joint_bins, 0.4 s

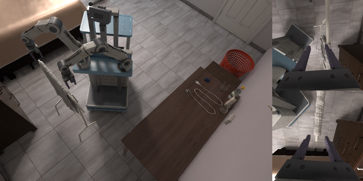R joints 91 18 108 0 54 44, 270 -578 379, -1 0 -100, 71 -71 0, 51. L joints -60 34 79 -3 68 -74, 538 -232 389, 4 5 -100, 70 -71 -1, 50. Torso joints 720. Camera 1267 171 1619, -50 9 -86, -1 99 11

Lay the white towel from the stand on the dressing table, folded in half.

128 128 128 128 128 128 163 115 167 60 135 154 138 159 128
